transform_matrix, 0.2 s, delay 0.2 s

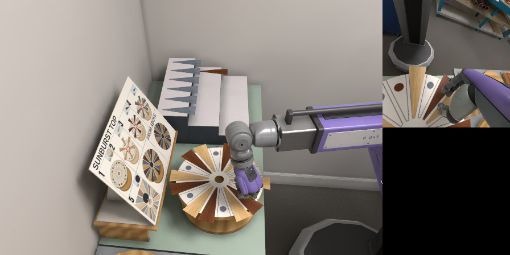R 566 134 182, 32 -26 -91, -70 58 -42, 22, tips 15 29 122, 24 66 123, 6 67 123, -8 31 78, -18 32 70. Base. Camera 602 826 1109, 12 -71 -69, -99 -13 -4
matrix: -0.634 -0.703 0.322 0.566 -0.773 0.576 -0.264 0.134 0.000 -0.417 -0.909 0.182; gripper: 0.022; thumb: 0.015 0.029 0.122; index: 0.024 0.066 0.123; middle: 0.006 0.067 0.123; ring: -0.008 0.031 0.078; little: -0.018 0.032 0.070
base: 0.000 0.000 0.000

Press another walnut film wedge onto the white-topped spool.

matrix: -0.642 -0.697 0.321 0.609 -0.767 0.582 -0.271 0.089 0.003 -0.420 -0.908 0.150; index: 0.023 0.066 0.123; ring: -0.008 0.030 0.077
